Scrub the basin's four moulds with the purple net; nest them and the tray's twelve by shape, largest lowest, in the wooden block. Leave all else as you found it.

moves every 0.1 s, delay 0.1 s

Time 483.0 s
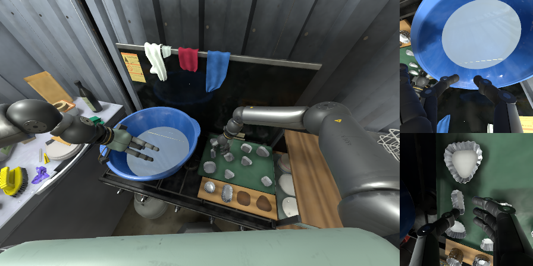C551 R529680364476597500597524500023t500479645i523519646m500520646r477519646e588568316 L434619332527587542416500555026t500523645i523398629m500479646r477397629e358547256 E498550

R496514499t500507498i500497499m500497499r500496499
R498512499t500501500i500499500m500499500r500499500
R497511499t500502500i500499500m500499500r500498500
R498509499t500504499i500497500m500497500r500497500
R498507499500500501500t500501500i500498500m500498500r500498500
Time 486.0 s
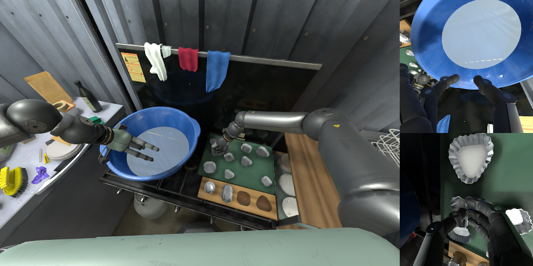C551 R526678363466594500594534500000t500492645i523507646m500507646r477506646e593569314 L434619332527587542416500555026t500523645i523398629m500479646r477397629e358547256 E498550

R508481467500504501500
R512490455500505502500
R514496447500506502500
R516499443500507502500e538501472
R515499444500507502500e535500471
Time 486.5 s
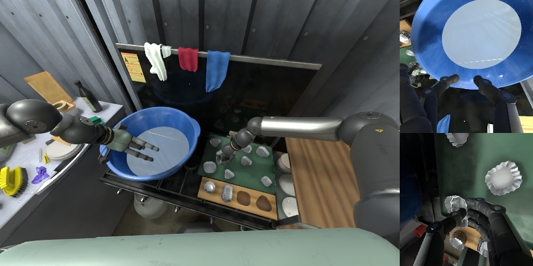C551 R532673342464593504593536492000t500492645i523507646m500507646r477506646e609567306 L434619332527587542416500555026t500523645i523398629m500479646r477397629e357547256 E498550

R514500444500506503500e533501469
R514500443499506503500
R514499445500506502500
R514499448500506502500
R511500457500505502500
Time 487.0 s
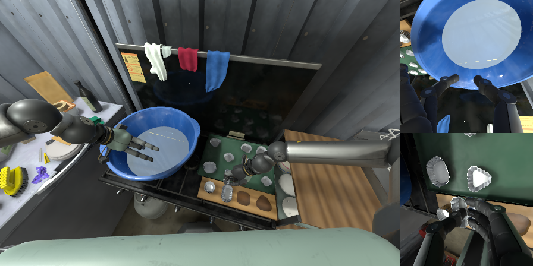C551 R539673313461592509590539481000t500492645i523507646m500507646r477506646e627567288 L434619332527587542416500555026t500523645i523398629m500479646r477397629e357547256 E498550

R508500468500504501500
R504500483
hold
hold
hold
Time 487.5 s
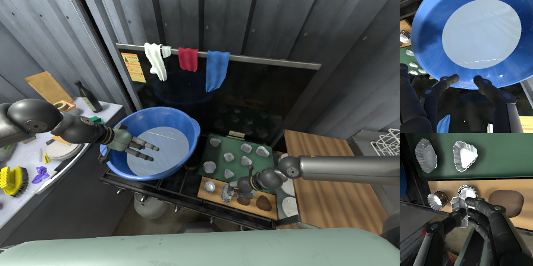C551 R542673302461591511588541477000t500492645i523507646m500507646r477506646e634568278 L434619333527587542416500555026t500523645i523398629m500479646r477397629e357547256 E498550

R498506498
R496512496
R496514496
R497513498
R499512498
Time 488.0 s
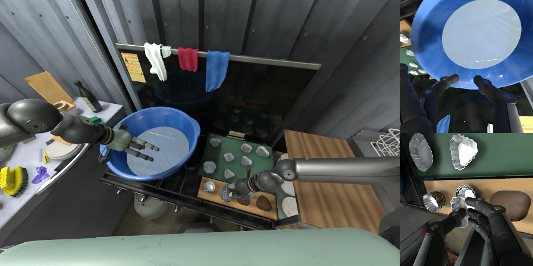C551 R541679301461591510588541477000t500492645i523507646m500507646r477506646e632572280 L434619333527587542416500555026t500523645i523398629m500479646r477397629e357547256 E498550

R500510499e496503505
R501506499
hold
hold
hold
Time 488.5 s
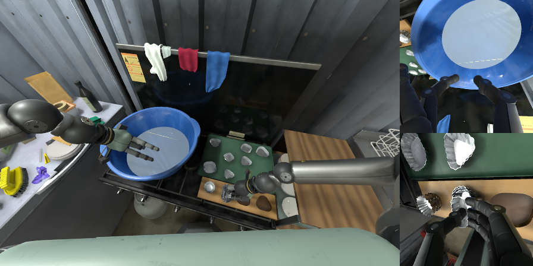C551 R540682301461591511588541477000t500492645i523507646m500507646r477506646e631573281 L434619333527587542416500555026t500523645i523398629m500479646r477397629e357547256 E498550

Rt500506498i500497499m500497499r500497499
Rt500499500i500499500m500499500r500499500
Ri500501500m500501500r500501500
hold
Rt500500499i500502500m500502500r500501500
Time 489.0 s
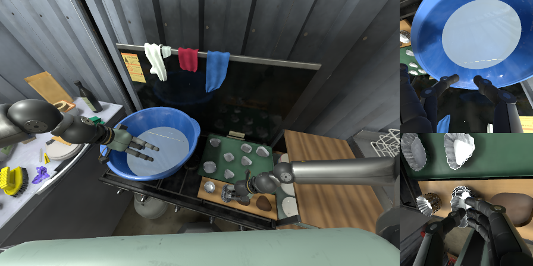C551 R541682301461591511588541477001t500490645i523508646m500508646r477507647e631573281 L434619333527587542416500555026t500523645i523398629m500479646r477397629e357547256 E498550

Rt500499500r500502500
Rt500495500i500505500m500505500r500505500
Rt500493500i500507500m500507500r500508500
hold
Ri500506501m500505501r500506501
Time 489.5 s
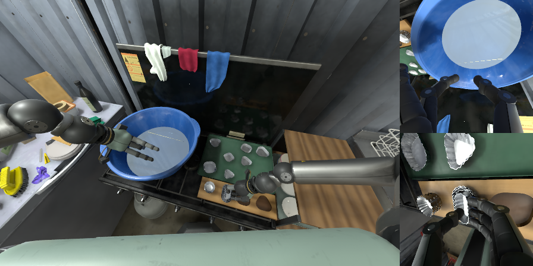C551 R540682301461591511588541477010t500485645i523512646m500513646r477512646e631573281 L434619333527587542416500555026t500523645i523398629m500479646r477397629e357547256 E498550

Ri500505501m500505501r500505501
hold
R501497500i500504501m500504501r500504501
R501489502i500504501m500504501
R500482508500499500500t500496500i500505500m500505500r500505500
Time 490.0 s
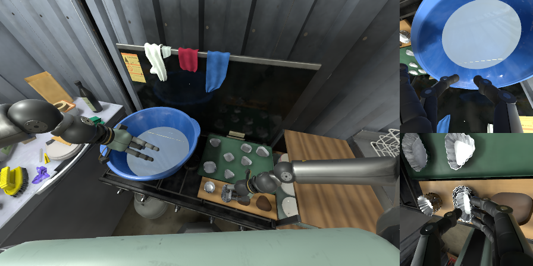C551 R541681302461591510588541477017t500483645i523517647m500518647r477517647e631572281 L434619333527587542416500555026t500523645i523398629m500479646r477397629e357547256 E498550

R499478516500496500500t500493500i500506500m500506500r500506500
R497482527500492499500t500491500i500506500m500506500r500507500
R494491540500487498500m500504500
R491496549500483497500t500496500
R490497552500481497500e466491542
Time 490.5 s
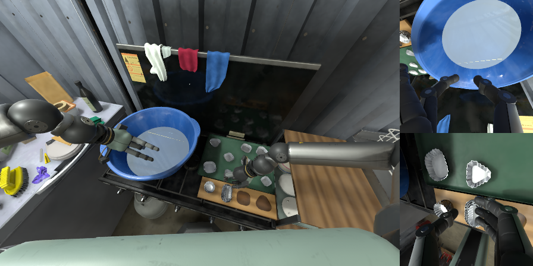C551 R539673316461592505592539491033t500474645i523524647m500525647r477525647e628567287 L434619333527587542416500555026t500523645i523398629m500479646r477397629e357547256 E498550

R490497551500481497500
R491497548500483497500
R493498539500486498500
R495498529501489499500
R497499518501493499500
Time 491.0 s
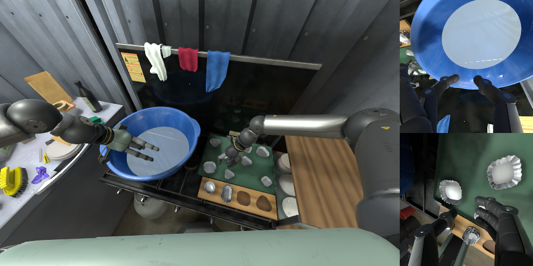C551 R534671340466594493592535519034t500473645i523525647m500525647r477525647e610563305 L434619332527587542416500555026t500523645i523398629m500479646r477397629e358547256 E498550

R499499507
hold
R501499499500500500500
hold
hold
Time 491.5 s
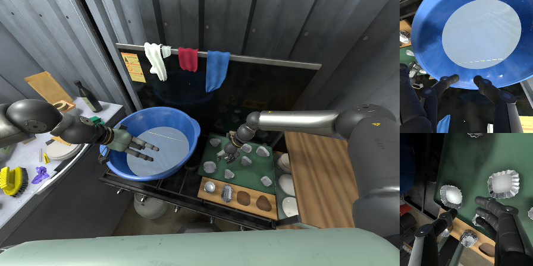C551 R533671344467594492591534523034t500473645i523525647m500525647r477525647e606563309 L434619332527587542416500555026t500523645i523398629m500479646r477397629e357547256 E498550

R496505497501502498500t500504500i500495500m500496500r500495500
R492511496501503497500t500505500i500494500m500495500r500494500
R490513495501503496500t500505500i500494500m500495500r500494500
R490514495501504496500t500502499i500498499m500499499r500498499
R490514495501504496500t500506498i500496499m500496499r500496499
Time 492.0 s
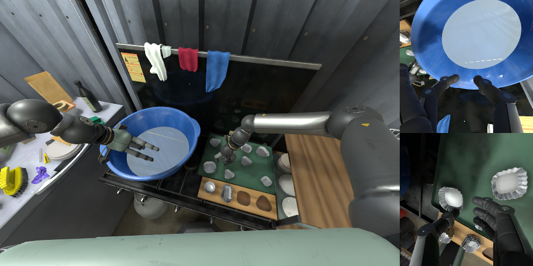C551 R530676343471595494593530520025t500478645i523519647m500521647r477520647e603565310 L434619332527587542416500555026t500523645i523398629m500479646r477397629e357547256 E498550

R490513495501504496500t500501500i500499500m500499500r500499500
R492513495501503497500t500504499i500497499m500498500r500497499
R494512497501502498500t500508498i500496499m500496499r500495499
R496512498t500500501i500501500m500499500r500500501
R497511498t500500501i500500501r500500501
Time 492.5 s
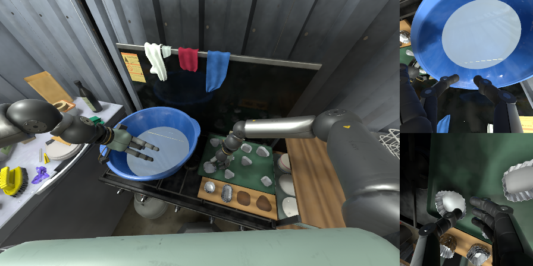C551 R525684341476597496596524515015t500484643i523515646m500517646r477516646e596571313 L434619332527587542416500555026t500523645i523398629m500479646r477397629e358547256 E498550

R498509499t500503500i500497500m500498500r500498500
R498508499500500501500t500501501i500499501m500498501r500498500
R500505499500500503500t500502499i500499499m500499500r500498499
R501502499499500504500t500506498i500497499m500497499r500496499
R501501499499500504500t500499500i500501500m500499500r500501500
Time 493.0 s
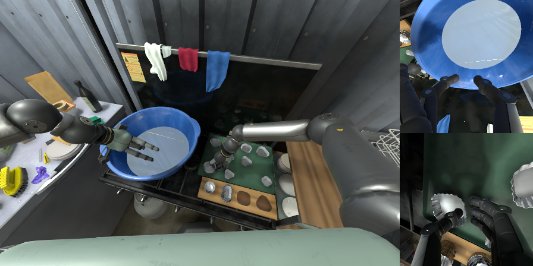C551 R525688341474596496595527515013t500485644i523514646m500515646r477514646e595573312 L434619332527587542416500555026t500523645i523398629m500479646r477397629e358547256 E498550

R500501499500500504500i500501501r500501501
R500501499500500505500m500501501
R500502499499500505500t500498501r500502501
R501503499i500502501
hold
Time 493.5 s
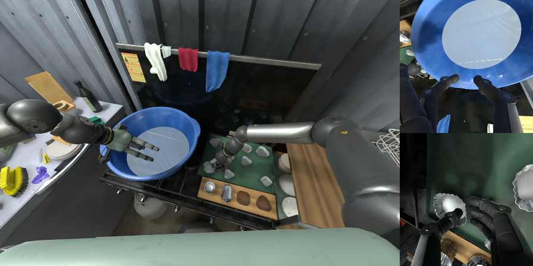C551 R524688341466594495593534514012t500484644i523514646m500514646r477513646e598575311 L434619332527587542416500555026t500523645i523398629m500479646r477397629e357547256 E498550

Rt500501501i500500501m500500501r500500501
Rt500504501i500497501m500497501r500496501
Rt500505500i500497501m500497501
Rt500506500i500496501m500496501r500496501
Rt500506499i500496500m500496500r500495500
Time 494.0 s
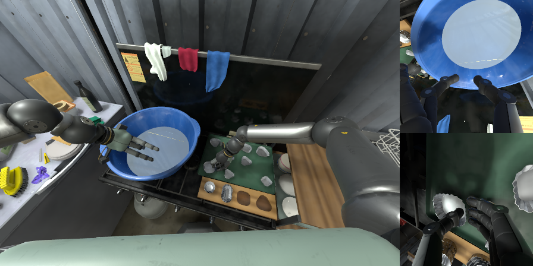C551 R524688341466594495593534514004t500488645i523509646m500509646r477508647e598575310 L434619332527587542416500555026t500523645i523398629m500479646r477397629e358547256 E498550

Rt500506500i500496500m500496500r500496500
R500500498t500501499i500501500m500501500r500500499
R500492498t500505497i500499499m500499499r500499499
R501483499t500509495i500497498m500496498r500497498
R503474497t500511495i500495498m500493497r500495498
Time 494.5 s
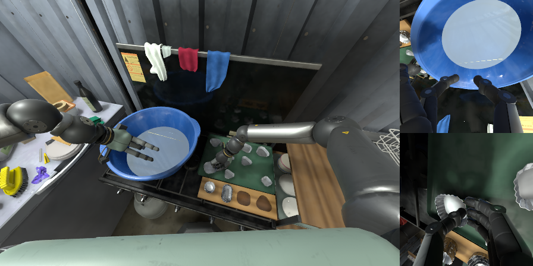C551 R524686341466594495593534514000t500491644i523506646m500508646r477505646e599574310 L434619332527587542416500555026t500523645i523398629m500479646r477397629e358547256 E498550

R508472492500501500500m500492497
R517478482500504501500
R527487471500508502500m500491497e535491478
R535495464500510502500
R537498462500510502500
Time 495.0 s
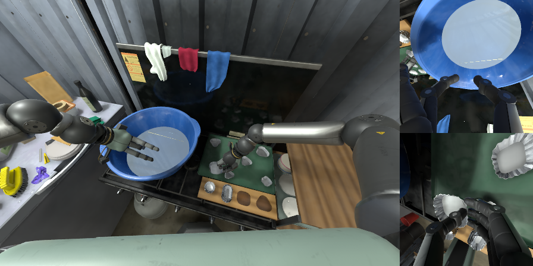C551 R535676330464593499593536505000t500493644i523505645m500508646r477504645e616567301 L434619332527587542416500555026t500523645i523398629m500479646r477397629e357547256 E498550

R538501460500510502500
R537500461500510502500
R537500461500510502500
R537501460500509502500
R536500462500509502500
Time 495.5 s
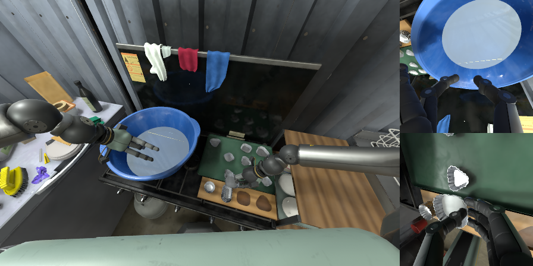C551 R553676311462592505592539489000t500493644i523505645m500508646r477504645e632566280 L434619332527587542416500555026t500523645i523398629m500479646r477397629e357547256 E498550

R534500464499509502500
R527500472500507501500
R519500479500505501500
R510500488
hold
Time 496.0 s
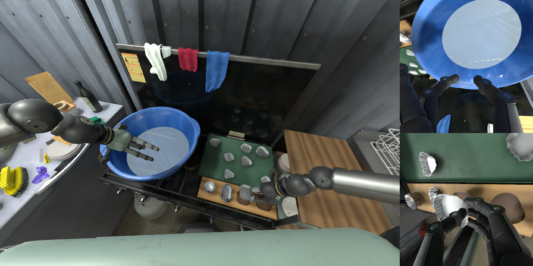C551 R568677297461591510588541478000t500493644i523505645m500508646r477504645e643562257 L434619333527587542416500555026t500523645i523398629m500479646r477397629e357547257 E498550

hold
hold
R499506497499501497500
R498512494499501495500
R498513494499500495500
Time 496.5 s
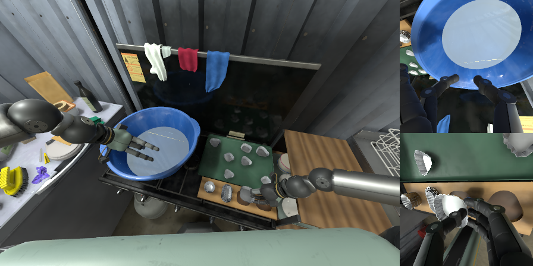C551 R568680295464593509590537476000t500493644i523505645m500508646r477504645e642563258 L434619333527587542416500555026t500523645i523398629m500479646r477397629e357547256 E498550

R498512496
R499512498500500498500
R500511498
Rt500508497i500496499m500491496r500496499
R500501499
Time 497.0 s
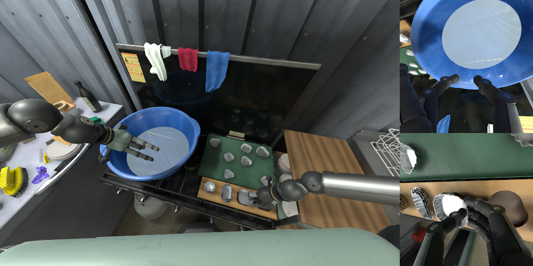C551 R567685294467594509591534476000t500493644i523505645m500508646r477504645e641566262 L434619333527587542416500555026t500523645i523398629m500479646r477397629e357547256 E498550

hold
hold
R498500501t500509496i500496498m500490496r500495498
R497500502t500507497i500497498m500493497r500496498
R498500501t500502499i500499499m500498499r500499499
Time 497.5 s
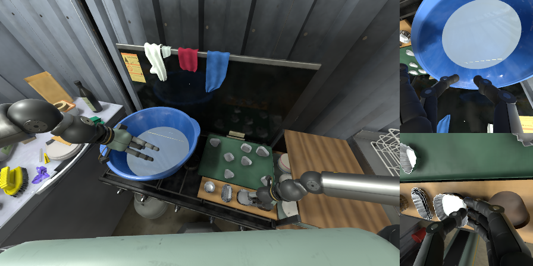C551 R567686295467594509591534476000t500492644i523504645m500507646r477503646e641566262 L434619333527587542416500555026t500523645i523398629m500479646r477397629e357547256 E498550

Rt500499500i500501500m500501500r500501500
Rr500501500
Rt500499500i500501500m500501500r500501500
Ri500502500m500502500r500502500
Rt500497500i500503500m500504500r500503500
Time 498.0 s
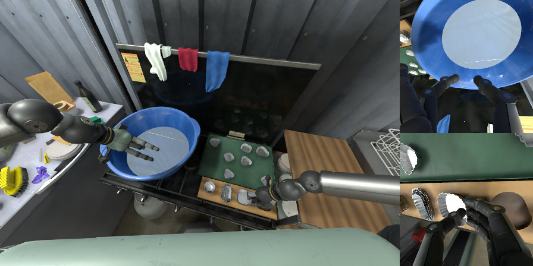C551 R567686295467594509591534476001t500490645i523505645m500509646r477505646e640566263 L434619333527587542416500555026t500523645i523398629m500479646r477397629e357547256 E498550

Rt500493499i500508500m500508500r500509500
Rt500492500i500509501m500510501r500509501
Rt500495500m500511501r500508501
R500500499i500505501m500510501
Ri500504501m500509502r500504501
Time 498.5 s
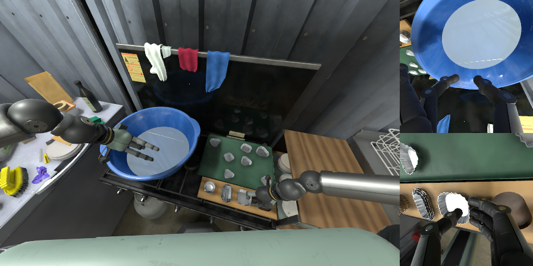C551 R566685295467594509591534476015t500483645i523513646m500516645r477513646e641566263 L434619333527587542416500555026t500523645i523398629m500479646r477397629e357547256 E498550

R501499499i500504501r500504501
R502491501i500504501r500505501
R502481504500501500500t500497500i500506501m500509502r500506500
R501474510500505500500t500494500i500506500r500506500
R500473516499512500500t500491501i500507500m500504500r500507500
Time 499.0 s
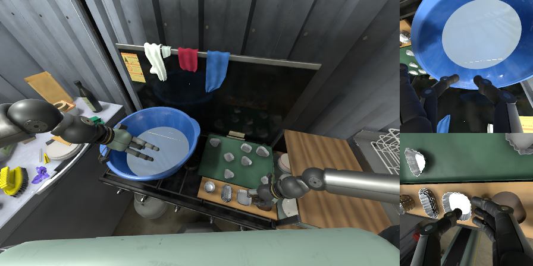C551 R567680296467594509591534475025t500482645i523519647m500524647r477519647e641564261 L434619333527587542416500555026t500523645i523398629m500479646r477397629e357547256 E498550

R500482526498527501500t500493500m500501499
R500491535498541501500t500495500m500499499
R500497539498547500500e492505523
R499497540498548500500e488506531
R499497541498549501500e484505537
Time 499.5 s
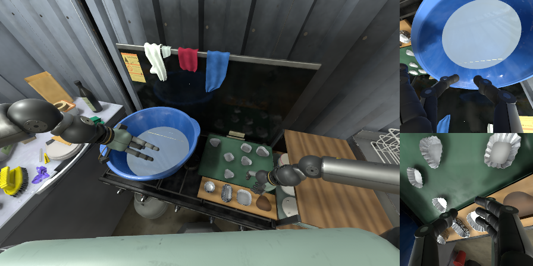C551 R567673316479594526550533420034t500474645i523525647m500525646r477525647e639564268 L434619333527587542416500555026t500523645i523398629m500479646r477397629e357547256 E498550

R499497541498549501500
R499497541498549500500
R499497542498549500500
R499497542498549501500
R499497542498549501500
